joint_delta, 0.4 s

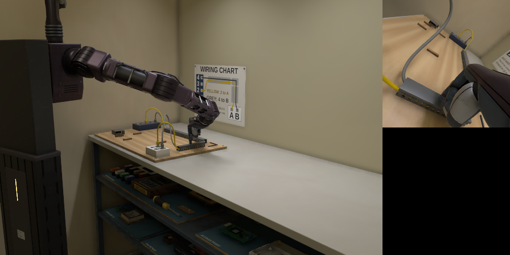R joints 45 68 -66 65 136 -61 -89, 445 -369 892, 0 19 -98, 49 85 16, 0, tips 17 37 68, 15 39 104, 5 36 62, -8 34 56, -19 33 51. Torso joints 737. Base. Camera -911 -1291 1287, 81 55 -20, 56 -83 0

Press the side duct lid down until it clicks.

R489475501459501494475500t500501500i500501500m500500500r500500500l500499500 T499
